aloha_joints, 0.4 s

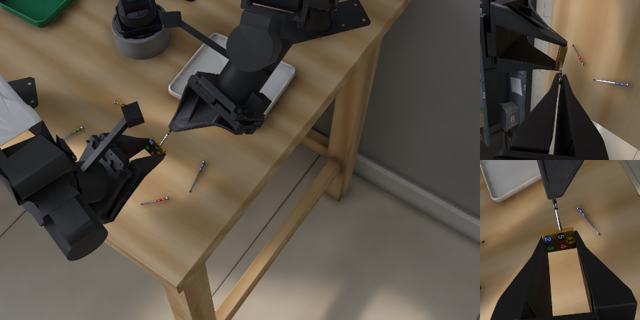R joints 22 21 106 61 43 85, 299 -37 893, -36 64 -68, 90 44 -7, 30. L joints 36 -9 131 15 67 74, 286 7 923, 28 -68 -67, -36 57 -73, 4. Camera 826 -34 1676, -51 12 -85, 28 96 -3
[0.625, -0.162, 2.286, 0.266, 1.170, 1.290, 0.05, 0.386, 0.372, 1.850, 1.059, 0.758, 1.475, 0.40]

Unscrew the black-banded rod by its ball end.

[0.627, -0.212, 2.394, 0.204, 1.177, 1.785, 0.42, 0.386, 0.372, 1.850, 1.060, 0.758, 1.475, 0.26]
